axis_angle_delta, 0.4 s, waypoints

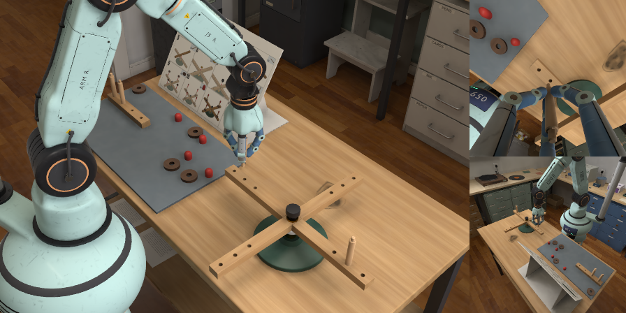R 344 -197 162, -1 1 -100, 1 -100 -1, 8, tips 0 -10 146, 12 7 146, -11 6 146. Base. Camera -504 -771 1039, 62 43 -65, 57 -82 -1

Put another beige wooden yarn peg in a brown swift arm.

position: -0.2 -0.9 -1.4; rotation: -0.26 0.37 -0.89 1.1; gripper: 0.0; thumb: 0.0 1.0 -0.5; index: -1.2 -0.7 -0.7; middle: 1.3 -0.6 -0.7
base: 0.0 0.0 0.0
